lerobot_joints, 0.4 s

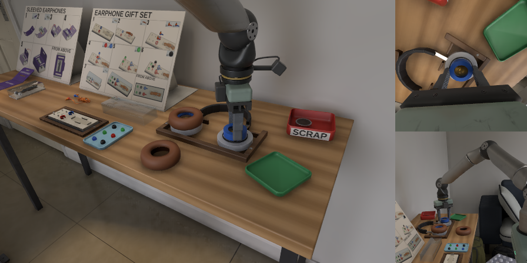R joints 60 59 36 80 -38 53 -138, 523 -380 45, 0 0 -100, -82 -57 0, 54. Torso joints 500. Camera 29 -608 374, 70 48 -53, 53 -84 -6
{"j1.pos": 59.7, "j2.pos": 59.0, "j3.pos": 35.7, "j4.pos": 80.1, "j5.pos": -38.5, "j6.pos": 53.3, "j7.pos": -138.5, "grip.pos": 49, "t1.pos": 500.1}

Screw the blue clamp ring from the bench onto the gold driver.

{"j1.pos": 54.4, "j2.pos": 56.5, "j3.pos": 26.2, "j4.pos": 79.8, "j5.pos": -28.5, "j6.pos": 50.3, "j7.pos": -96.6, "grip.pos": 40, "t1.pos": 499.6}
